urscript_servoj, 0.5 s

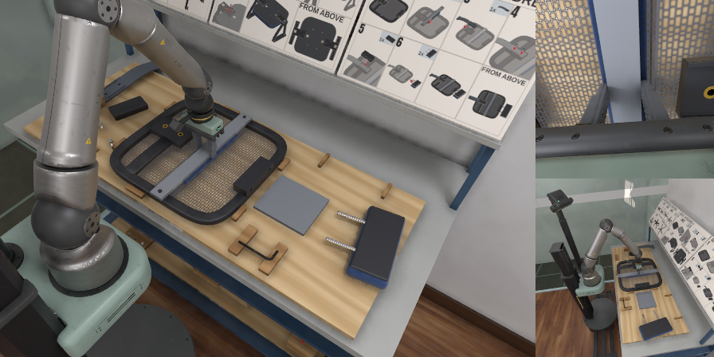R joints -19 29 -15 119 9 33 -2, 480 38 794, 1 -4 -100, 0 100 -4, 39. Torso joints 431. Base. Camera -154 -545 1628, 58 34 -74, 55 -83 5
servoj([-0.3317, 0.5050, -0.2639, 2.0729, 0.1491, 0.5816, -0.0270])
rq_move(164)
set_torso([0.431])
set_base([0.000, 0.000, 0.0000])

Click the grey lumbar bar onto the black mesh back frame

servoj([-0.3341, 0.5007, -0.2656, 2.0714, 0.1474, 0.5876, -0.0247])
rq_move(124)
